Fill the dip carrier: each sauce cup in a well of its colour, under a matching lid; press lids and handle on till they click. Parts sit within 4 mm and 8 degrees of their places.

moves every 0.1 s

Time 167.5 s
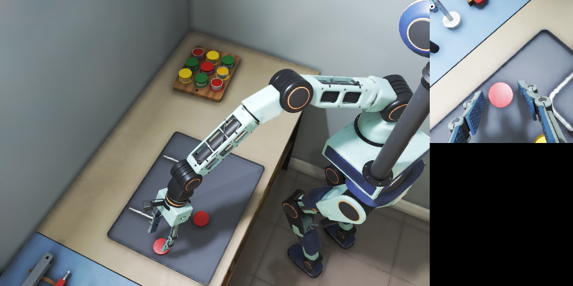C555 R460801371467591476441500581062e550701428

hold
hold
hold
R500506500
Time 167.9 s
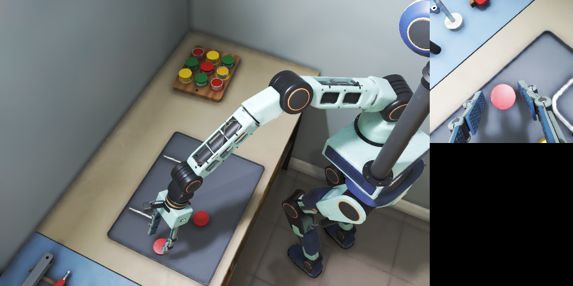C555 R459802369466591475441500581062e550701428

R501513500
R501518500
R501519500
R500516500
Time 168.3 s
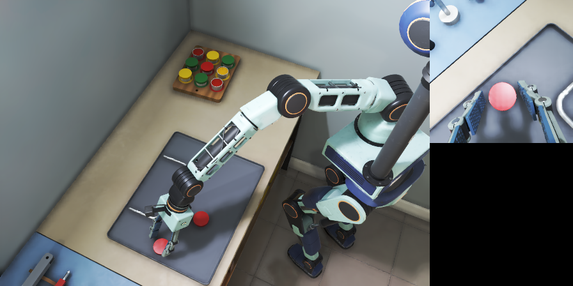C555 R460809369466591475441500581062e549705428

R500511501
R500505500
R500502500
hold
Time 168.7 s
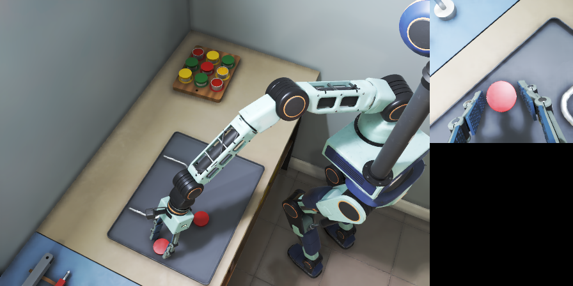C555 R460812369466591475441500581062e549707427

R500500500500500500487
hold
hold
hold
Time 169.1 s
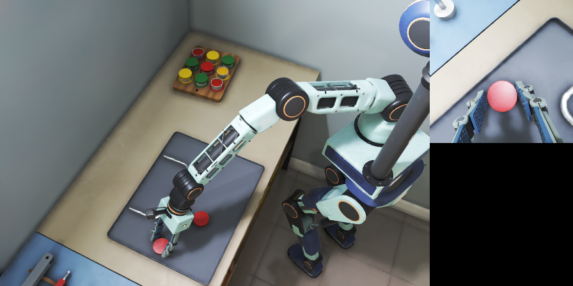C555 R460812369466591475441500581052e549707427

hold
hold
R500488500
R500476503
R501466514500501500500
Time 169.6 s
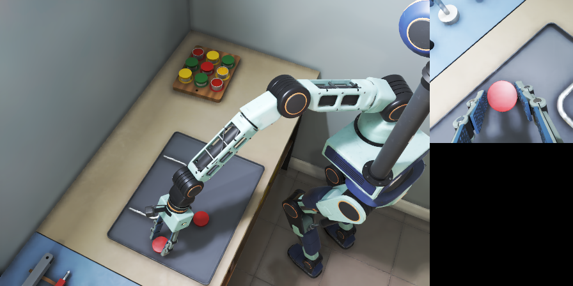C555 R460806370466590475441500581052e550703428

R503466527
R504474540500503499500
R505486549500505499500
R505495553500507499500
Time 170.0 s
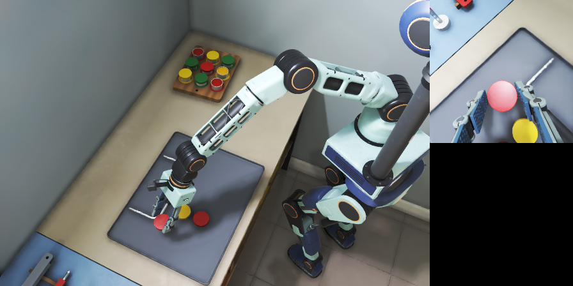C555 R462795386464590476445500584052e553690439

R505499553500509500500
R506500553500512500500
R506500554501514499500
R505500553501516499500
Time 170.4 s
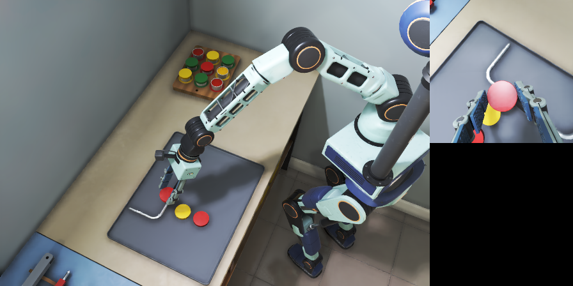C555 R464795407461590481458501591052e558681448

R505501554501517500500
R506501553500516500500
R506500552500516500500
R505500553501517499500
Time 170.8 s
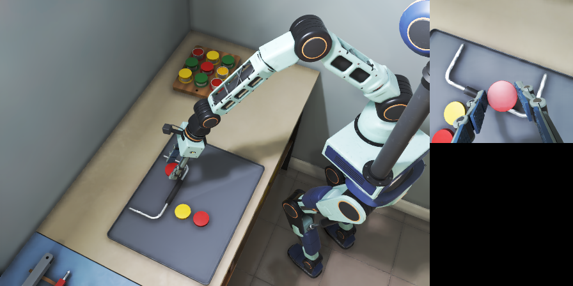C555 R467795430458590491481501598052e562676452

R505500553501517499500
R505501552500517500500
R506501553500517500500
R506500554501517500500
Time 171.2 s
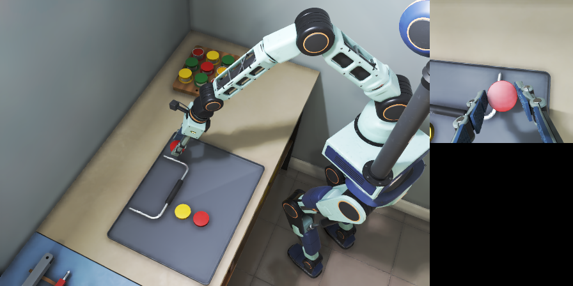C555 R470796457458591504511501599052e564673455

R505500553501516500500
R505501553501516500500
R505501553500517500500
R506500553500517500500
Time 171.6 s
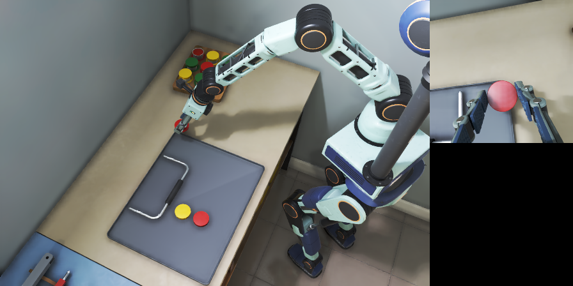C555 R473796480460591514535501594052e564674458

R506500553501516500500
R505500553501516500500
R505501553500517500500
R505501552500517500500
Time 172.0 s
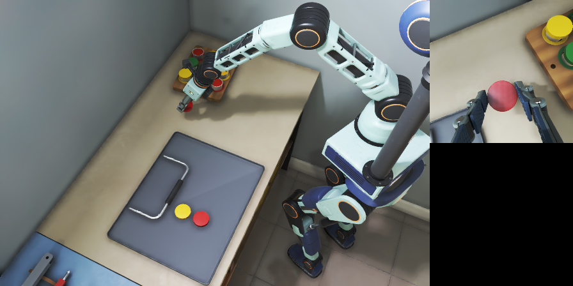C555 R476796503465591524558501582052e563676463

R505500554501517500500
R505500554501517500500
R505500554501516500500
R505501553500516500500
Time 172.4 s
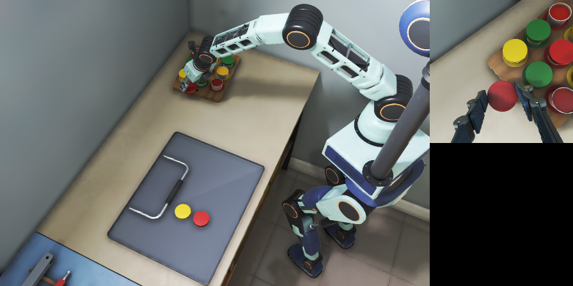C555 R478796527473591532577500564052e560683469

R506501553500515500500
R506500553501513500500
R505500553501511500500
R505501553501509501500
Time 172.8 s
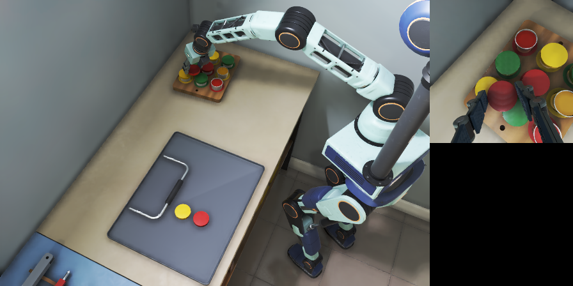C555 R481796547480591537587500549052e557692479

R505501554500507501500
R505500552500504501500
R505500549
R505501538
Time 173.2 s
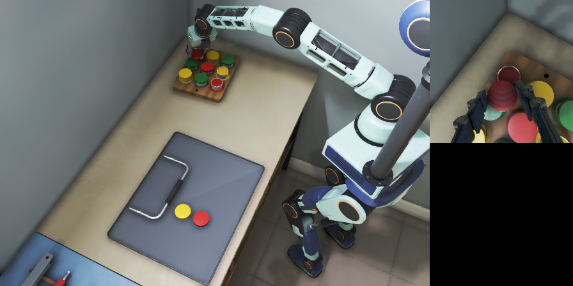C555 R484796573483591538591500541052e559704493

R503501524
R500499511
hold
hold
